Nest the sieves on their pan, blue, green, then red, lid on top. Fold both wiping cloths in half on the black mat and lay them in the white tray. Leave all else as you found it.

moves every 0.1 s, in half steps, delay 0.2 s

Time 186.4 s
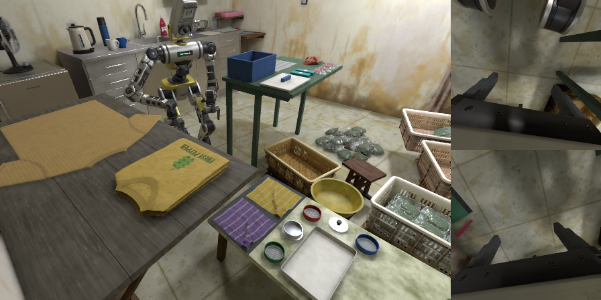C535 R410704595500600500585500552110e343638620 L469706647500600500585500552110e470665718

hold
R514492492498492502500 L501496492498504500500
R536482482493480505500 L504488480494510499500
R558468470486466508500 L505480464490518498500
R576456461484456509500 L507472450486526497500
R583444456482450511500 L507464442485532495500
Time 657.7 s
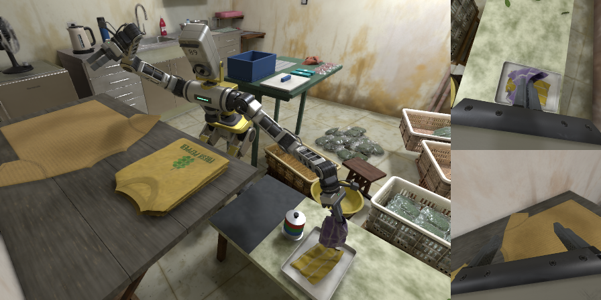C535 R360561494425546453446499584110e371577571 L610691402534586462428498431002e573658491

hold
hold
hold
R500502500
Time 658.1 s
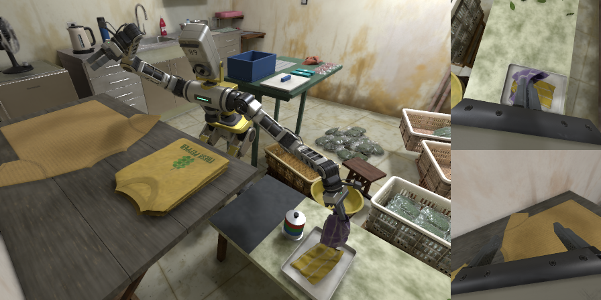C535 R360561494425546453446499584110e371577571 L612691404536586464429500430002e574657492

R500506500e500508500 Le498508498
R500514500e500516500 L500498500e500514498
R500522500e500522500 Le502516498
R500526500e500526500 Le505516497
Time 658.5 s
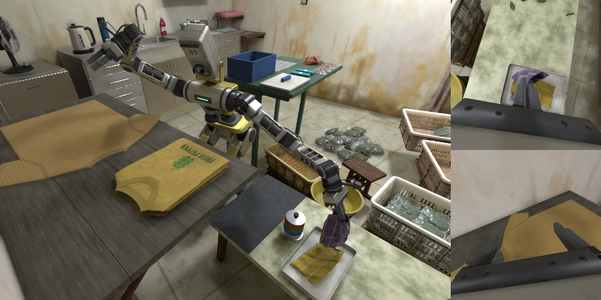C535 R360562494425546453446499584110e371578571 L612691404536586464429500430002e574658492

R500532500e500532500 Le505520495
R500536500e500538500 Le507524495
R500538500e500540500 Le507524495
R500538500e500540500 Le505524493
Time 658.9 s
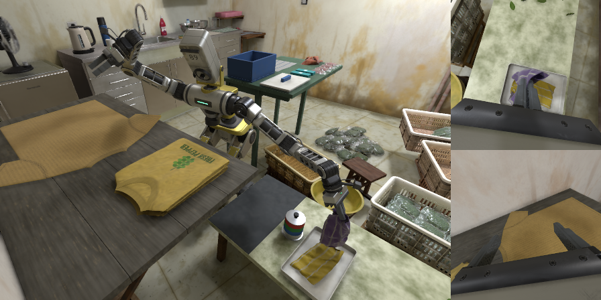C535 R360568494425546453446499584110e371584571 L612691404536586464429500430002e575662491

R500538500e500538500 Le505522493
R500538500e500536500 Le505520495
R500534500e500534500 L500500500e505518495
R500528500e500528500 Le503516494
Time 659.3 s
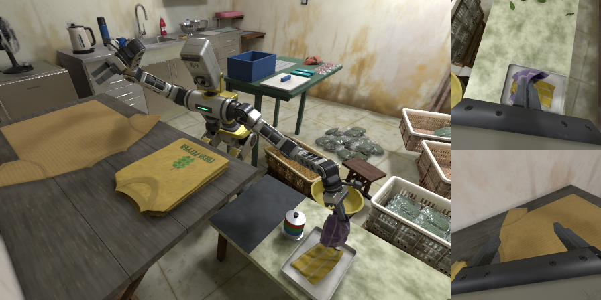C535 R360577495425546453446499584110e371593571 L612691404536586464429500430002e576667490

R500522500e500522500 Le503514496
R500514500e500516500 L500500500
R500508500
hold
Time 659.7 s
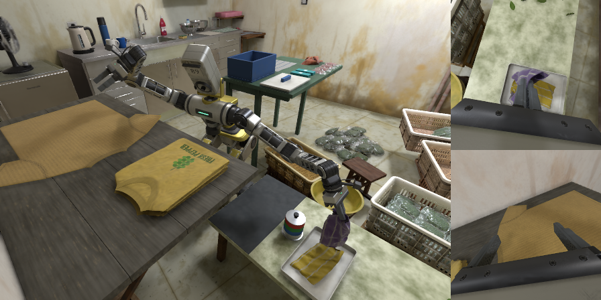C535 R360582494425546453446499584110e371599571 L612691404536586464429500430002e577670489

hold
hold
L501522492500502500500
L501542484
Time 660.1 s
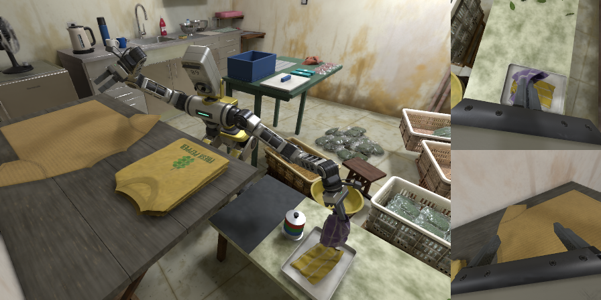C535 R360584495425546453446499584110e371600571 L612691404536586464429500430002e577671488

L498556479
L492556476498500500500
L480558474498500502500
L468556474498500502500
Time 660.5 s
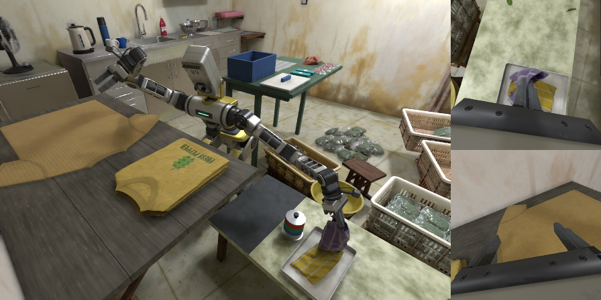C535 R360584495425546453446499584110e371600571 L612701400535586464428500431002e576672488

L462556473496500501500
L460554472495500503500
L458552472495500503500
L456552472495500503500
